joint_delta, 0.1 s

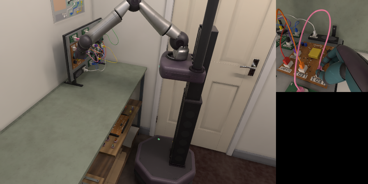R joints -7 56 20 75 98 -60 110, 715 22 1145, 71 -70 -5, -8 -1 -100, 0, tips 18 37 123, 16 59 125, 7 45 63, -11 43 56, -22 41 51. Torso joints 866. Base. Camera 120 1258 1667, 11 -84 -53, -98 -17 7

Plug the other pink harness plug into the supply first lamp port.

R502504501488500502484501t500523490i505476489m500500500r500500500l501499501 B500500500
